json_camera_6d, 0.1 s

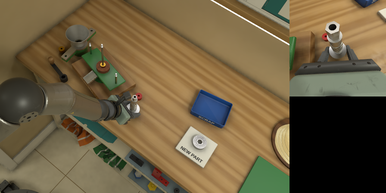R -49 51 1147, 50 2 86, 57 75 -35, 54. Base. Camera 1052, 10 -48 -87
{"arm": {"position": [-0.049, 0.051, 1.147], "rotation": [0.650, -0.666, -0.367, 0.568, 0.746, -0.347], "gripper": 0.054}, "base": [0.000, 0.000, 0.000]}

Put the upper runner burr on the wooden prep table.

{"arm": {"position": [-0.050, 0.054, 1.151], "rotation": [0.648, -0.666, -0.369, 0.569, 0.745, -0.347], "gripper": 0.044}, "base": [0.000, 0.000, 0.000]}
